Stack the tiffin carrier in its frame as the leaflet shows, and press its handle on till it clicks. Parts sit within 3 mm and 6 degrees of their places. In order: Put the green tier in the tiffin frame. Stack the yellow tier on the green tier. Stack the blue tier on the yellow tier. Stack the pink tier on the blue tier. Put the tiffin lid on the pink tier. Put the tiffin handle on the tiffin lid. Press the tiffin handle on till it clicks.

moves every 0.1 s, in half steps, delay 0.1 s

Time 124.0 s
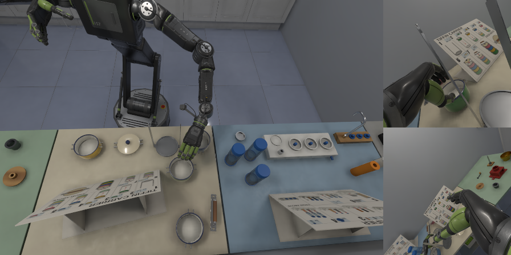C561 R388608405576523439435518426096t515488623i521606624m504606625r487607622l472604602e296613451 L498706332467581451525557578039t515480624i521426625m504426625r488425622l472423609e520660445

hold
hold
L499504503t500499500r500504500l500504500
L498514501t500494500i500503500m500501500
L497528499t500499500i500500501m500500501
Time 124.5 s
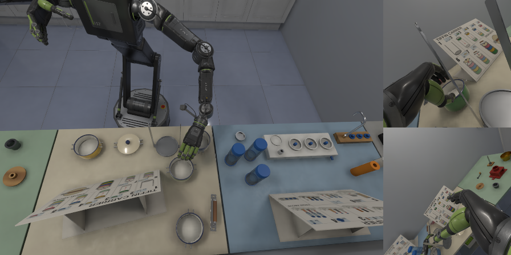C561 R388608405576523439435518426096t515488623i521606624m504606625r487607622l472604602e296613451 L498707332467581452525557578039t515480624i521426625m504426625r488428622l472425609e520660445

L497536499t500494499i500503500m500502500
L498538501t500499500i500501500m500501500
L498534501t500494499i500504499m500502499
L498528501t500500501i500502500m500501500
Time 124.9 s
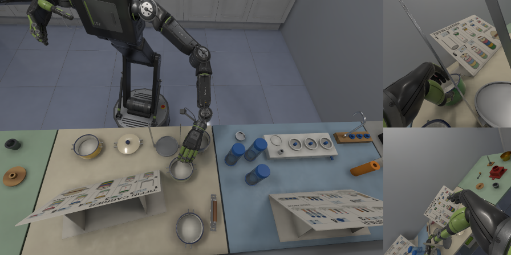C561 R388608405576523439435518426096t515488623i521606624m504606625r487607622l472604602e296613451 L498715331467581452525557578032t515475624i521428625m504428625r488429622l472427609e516665443

L498524504t500495499i500504499m500502499
L498516504t500504501i500500501m500501501
L499510503
L498502501
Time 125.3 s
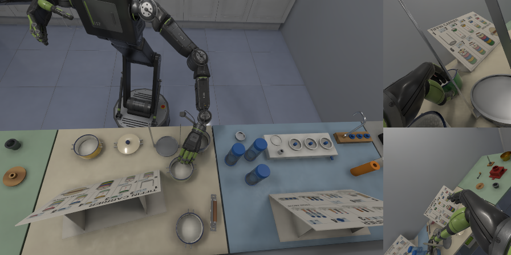C561 R388608405576523439435518426096t515488623i521606624m504606625r487607622l472604602e296613451 L498720331467581452525557578029t515474624i521431625m504429625r488429622l472427609e514669442

hold
Li500500499
hold
Lt500495500i500506500m500506500r500505500l500505500
Li500504500
Lt500495500i500505500m500506499r500505500l500505500
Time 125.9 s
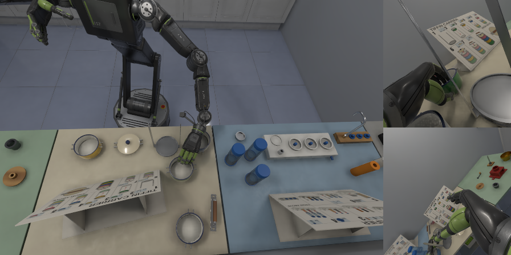C561 R388608405576523439435518426096t515488623i521606624m504606625r487607622l472604602e296613451 L498721331467581452525557578027t515474624i521433626m504432626r488432622l472430609e513670442

Lt500496500i500506500m500506500r500505500l500506500
Lt500496500i500505500m500506500r500505500
Lt500496500i500505500m500505500r500505500l500506500
Lt500501500i500505500m500506500r500505500l500501500
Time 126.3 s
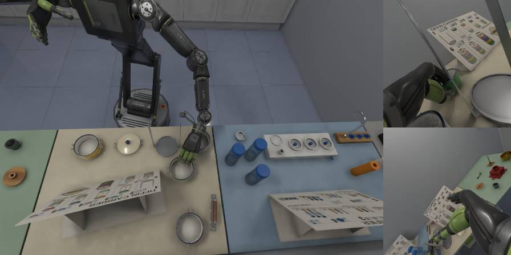C561 R388608405576523439435518426096t515488623i521606624m504606625r487607622l472604602e296613451 L498721331467581452525557578015t515470625i521439625m504440626r488438622l472436610e513670442

Li500505500m500506500r500505500
Lm500506500r500505500
Lt500498499i500502499m500501499r500507500l500501500
Lt500493499i500503499m500500499
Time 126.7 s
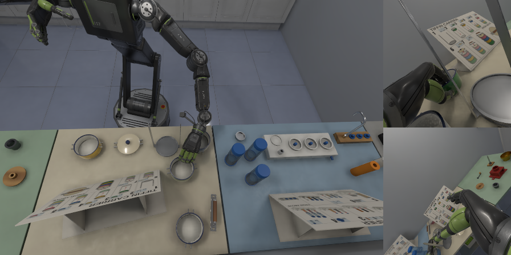C561 R388608405576523439435518426096t515488623i521606624m504606625r487607622l472604602e296613451 L498721331467581452525557578011t515471625i521443626m504447626r488445622l472436610e513670442

Lt500494499
Ll500501500
L499492503i500503499r500501500l500502500
L499486503t500495499i500505499m500501500r500502500
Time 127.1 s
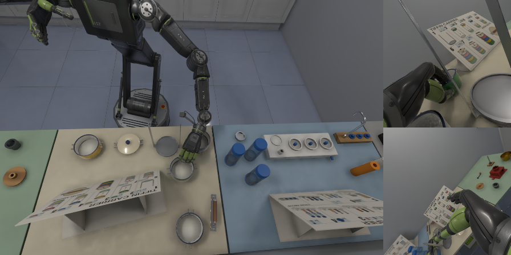C561 R388608405576523439435518426096t515488623i521606624m504606625r487607622l472604602e296613451 L498721331467581452525557579009t516469624i521443626m504446625r488449622l472437610e513670442

L498472504t500494499
L498456504l501502499
L498438504t500492498
L498428504i499504498m500501500
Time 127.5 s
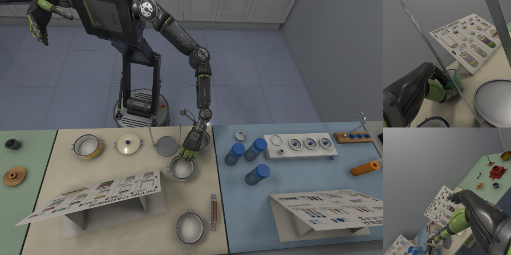C561 R388608405576523439435518426096t515488623i521606624m504606625r487607622l472604602e296613451 L498714331467581452525557579008t516469625i521444626m504447625r488451622l473439609e516666443

L498436504t500491498i499505498l500499500
L499454503t499490498i499506498m500502500r500501500
L498474501i500506498
hold
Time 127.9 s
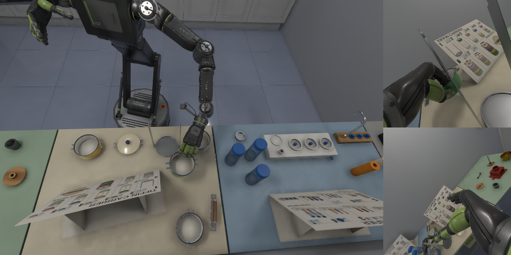C561 R388608405576523439435518426096t515488623i521606624m504606625r487607622l472604602e296613451 L498703331468581452525557579006t516467625i520444626m504448625r487451622l473438609e520659445

hold
hold
L498496504
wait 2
Lr500502499
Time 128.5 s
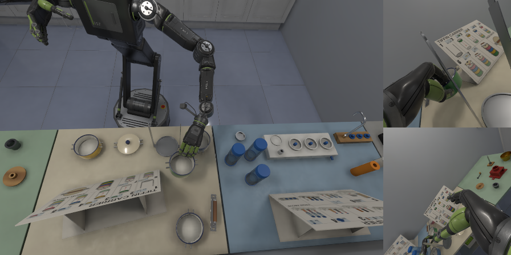C561 R388608405576523439435518426096t515488623i521606624m504606625r487607622l472604602e296613451 L498703331467581452525557579005t516467625i521445625m504449625r487451622l473438609e520658445

B501499501
B506494510
B517486527
B529477544
B538470556
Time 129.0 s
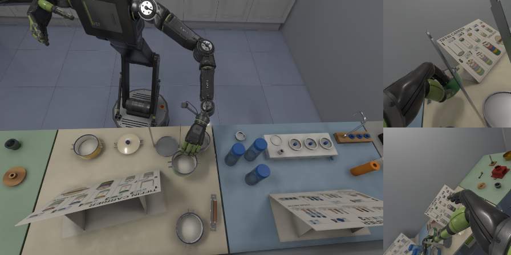C561 R390607403578523441437517424096t515488623i521606624m504606625r487607622l472604602e295613445 L502703333469581450522557579005t516467625i521445625m504449625r487451622l472438609e519658447

B541467561
B540468560
B534473551
B524481536
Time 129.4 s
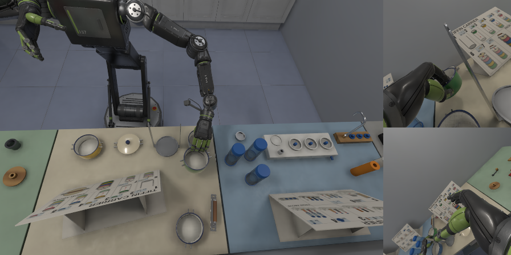C561 R389608386587523456452518414096t515488623i521606624m504606625r487607622l472604602e290613413 L512703337478582446508556582005t516467625i521445625m504449625r487451622l472438609e511658453

B511491517
hold
hold
hold
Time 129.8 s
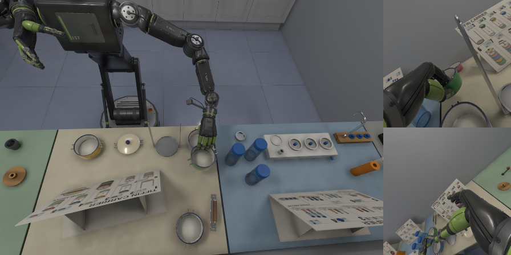C561 R392608380590523462457518411096t515488623i521606624m504606625r487607622l472604602e291612400 L517703340482581445503556582005t516467625i521445625m504449625r487451622l472438609e509658456

hold
hold
hold
hold
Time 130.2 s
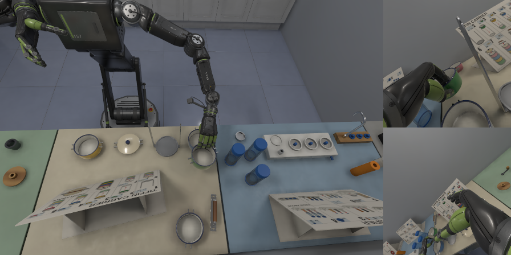C561 R392608381589523462457518411096t515488623i521606624m504606625r487607622l472604602e291613401 L518703340482581445503557582005t516467625i521445625m504449625r487451622l472438609e508658455

hold
hold
L498482508
L499466516
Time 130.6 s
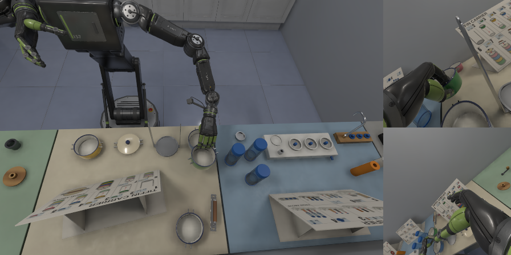C561 R392608381589523462457518411096t515488623i521606624m504606625r487607622l472604602e291613400 L518703340482581445503557582005t516467625i521445625m504449625r487451622l472438609e508658456

L500440529
L500420542
L500406549
L496404551500502500500
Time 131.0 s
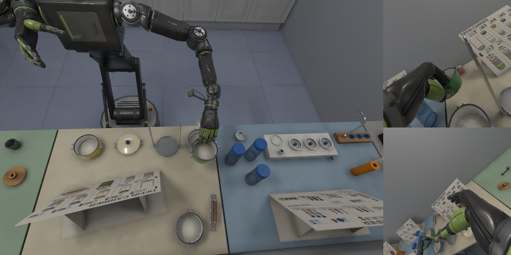C561 R392608381589523462457518411096t515488623i521606624m504606625r487607622l472604602e291613401 L518692345482581445503557582005t516467625i521445625m504449625r487451622l472438609e512650463

R497498502 L493402549500510500500
L486402546501518497500t498491497
L477404545501522497500
L466408543502522496500
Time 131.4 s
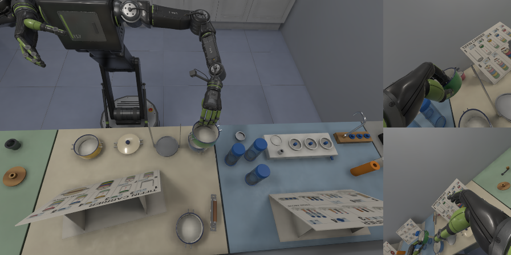C561 R392608381589523462457518411096t515488623i521606624m504606625r487607622l472604602e291613401 L517672356479582446508556582005t516467625i521445625m504449625r487451622l472438609e514638473

L446418538502522496500
L427434531501522497500
L409460517501524497500
L400482503501524497500
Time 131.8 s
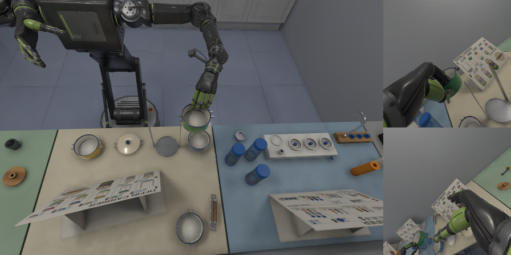C561 R392608381589523462457518411096t515488623i521606624m504606625r487607622l472604602e291613401 L507656363473583451523555581005t515467625i521445625m504449625r487451622l472438609e514633479

L397502496501522497500
L407512496501520497500
L433518498499514498500
L462518502500510500500
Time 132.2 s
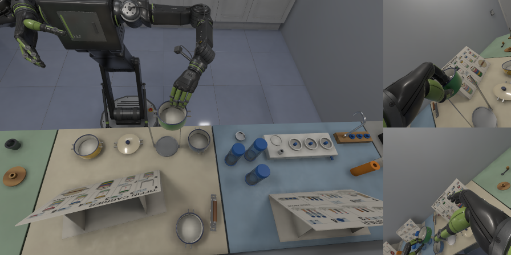C561 R392608381589523462457518411096t515488623i521606624m504606625r487607622l472604602e291613400 L486655364467584457537553576005t515467625i521445625m504449625r487451622l472438609e514635476

L485510503
L494502502
hold
hold
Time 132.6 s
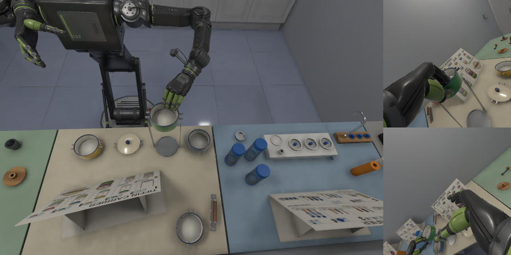C561 R392608381589523462457518411096t515488623i521606624m504606625r487607622l472604602e291613400 L481658363466584459540553575005t515467625i521445625m504449625r487451622l472438609e514636475

hold
hold
L496498498499500498500
L493506493501498497500
L494524495
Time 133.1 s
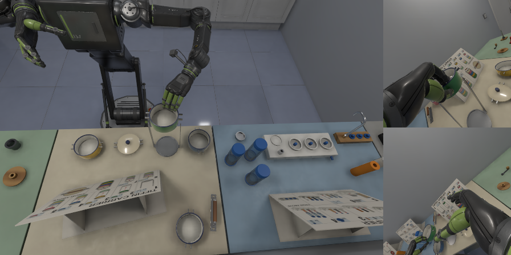C561 R392608381589523462457518411096t515488623i521606624m504606625r487607622l472604602e291613401 L481659363466585459540553575005t515467625i521445625m504449625r487451622l472438609e514636474

L494542499
L498546501
L499540503
L498526504
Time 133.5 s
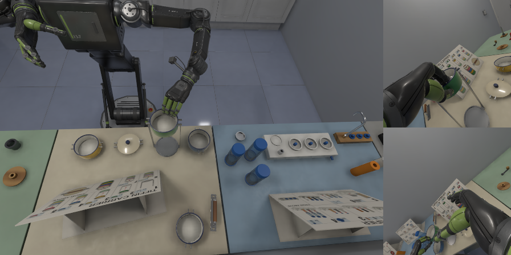C561 R392608381589523462457518411096t515488623i521606624m504606625r487607622l472604602e291613400 L481668362467585459540552575005t515467625i521445625m504449625r487451622l472438609e514637474

L497514502
hold
L497498502
hold
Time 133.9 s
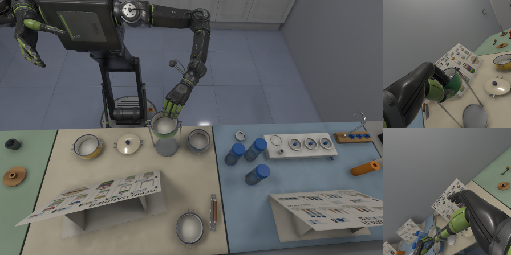C561 R392608381589523462457518411096t515488623i521606624m504606625r487607622l472604602e291613401 L481671362467585459540552575005t515467625i521445625m504449625r487451622l472438609e514638474

hold
Li500504499r501503499
hold
L498496501
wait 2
